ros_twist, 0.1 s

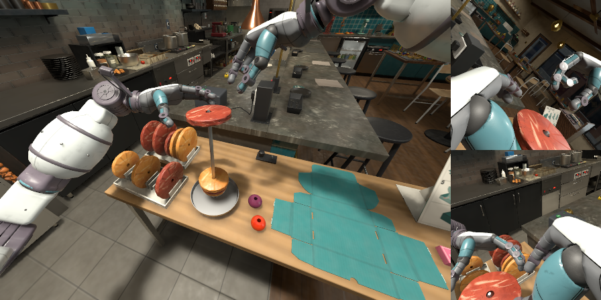R 644 19 488, -25 52 -82, 91 43 0, 25, tips 21 26 153, 22 90 154, 8 54 93. L 632 142 407, -52 -84 -18, -84 53 -6, 119, tips 22 26 145, 30 -142 146, 6 -143 147. Base. Head 6 41. Camera 222 8 623, 75 8 -66, 10 -99 0

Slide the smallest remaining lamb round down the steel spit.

right_twist: {linear: {x: -0.095, y: 0.203, z: -0.064}, angular: {x: 0.00, y: 0.00, z: 0.00}}
right_gripper: {position: 0.022}
right_thumb: {thumb_x: 0.001, thumb_y: 0.025, thumb_z: -0.002}
right_index: {index_x: 0.002, index_y: -0.015, index_z: -0.002}
right_middle: {middle_x: 0.000, middle_y: -0.010, middle_z: -0.012}
left_twist: {linear: {x: 0.066, y: 0.212, z: -0.049}, angular: {x: 0.75, y: -0.16, z: 0.14}}
left_gripper: {position: 0.119}
left_thumb: {thumb_x: 0.000, thumb_y: 0.000, thumb_z: 0.000}
left_index: {index_x: 0.000, index_y: 0.000, index_z: 0.000}
left_middle: {middle_x: 0.000, middle_y: 0.000, middle_z: 0.000}
cmd_vel: {linear: {x: 0.000, y: 0.000}, angular: {z: 0.00}}
head: {pan: 0.00, tilt: 0.00}
